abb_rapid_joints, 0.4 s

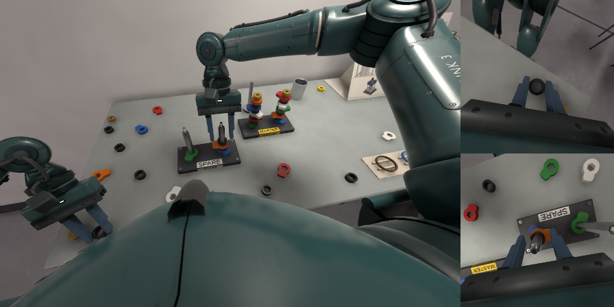R joints 105 19 -108 88 122 -85 65, 415 -52 94, -32 1 -95, 4 100 0, 46. L joints 85 78 -102 126 -69 90 -113, 229 275 29, -52 -21 -83, -36 93 0, 29. Torso joints 357. Base. Head -11 53. Camera 102 -14 426, 58 -12 -80, -20 -98 0
T_ROB_R: MoveAbsJ [104.6,19.3,-108.2,88.4,121.9,-85.1,64.8], vmax, fine, tool0;
T_ROB_R: g_MoveTo 45.9;
T_ROB_L: MoveAbsJ [84.9,77.8,-101.6,126.3,-68.6,89.8,-112.7], vmax, fine, tool0;
T_ROB_L: g_MoveTo 29.0;
Set_torso [356.8];
Set_base [0.0,0.0,0.0];
Set_head [-11.4,53.4];

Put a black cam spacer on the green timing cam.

T_ROB_R: MoveAbsJ [114.3,19.3,-110.6,111.4,116.8,-69.3,102.5], vmax, fine, tool0;
T_ROB_R: g_MoveTo 53.9;
T_ROB_L: MoveAbsJ [90.3,62.6,-95.1,118.7,-57.7,89.8,-97.8], vmax, fine, tool0;
T_ROB_L: g_MoveTo 0.2;
Set_base [-0.2,-0.1,0.0];
Set_head [-11.5,53.2];
